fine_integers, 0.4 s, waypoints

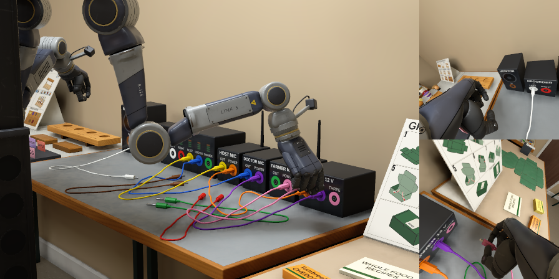R 432 -469 83, 21 29 -93, 0 -95 -30, 1, tips 19 35 106, 19 57 108, 7 45 62, -10 43 56, -22 42 51. L 362 422 210, 24 -5 -97, -70 -69 -15, 12, tips 17 -28 106, 17 -66 107, 7 -44 74, -10 -40 66, -22 -39 59. Base. Camera -671 -1445 504, 63 75 -20, 77 -64 0
43203,-46920,8311,-28257,460,-2939,50,1930,3548,10584,1877,5691,10808,671,4505,6222,-1036,4300,5604,-2209,4206,5124,36216,42221,20963,-28173,12045,-3785,1207,1708,-2795,10625,1735,-6638,10739,666,-4367,7389,-995,-4001,6576,-2159,-3894,5926,0,0,0

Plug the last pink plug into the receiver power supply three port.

44913,-46977,5668,-28297,467,-3026,0,2200,5964,8879,2381,3298,8947,674,4423,6279,-1070,4256,5554,-2143,4117,5200,36182,42228,20977,-28172,12041,-3795,1164,1721,-2806,10622,1729,-6635,10732,665,-4372,7404,-999,-3992,6578,-2099,-3885,5852,3,8,-2
